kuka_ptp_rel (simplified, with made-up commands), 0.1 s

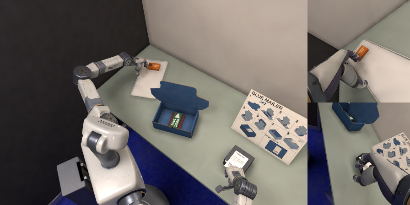R joints 72 59 -77 103 99 -58 -32, 525 -200 107, 0 -1 -100, 34 94 -1, 26, tips 15 26 125, 24 67 126, 6 68 125, -10 40 66, -21 39 59. L joints 43 100 -66 81 91 -33 18, 421 725 95, 1 0 -100, -86 -51 -1, 75, tips 15 -2 124, 24 -92 125, 7 -92 126, -10 -40 66, -22 -39 59. Torso joints 681. Base. Camera 163 -459 1352, 14 57 -81, 91 -40 -12

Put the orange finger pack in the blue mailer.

R: PTP_REL {A1 -0.01, A2 -0.02, A3 0.00, A4 -0.05, A5 0.02, A6 0.00, A7 -0.04}
R: GRIP(25.9)
L: PTP_REL {A1 1.71, A2 -5.54, A3 2.84, A4 -6.16, A5 -5.05, A6 -4.17, A7 2.25}
L: GRIP(74.7)
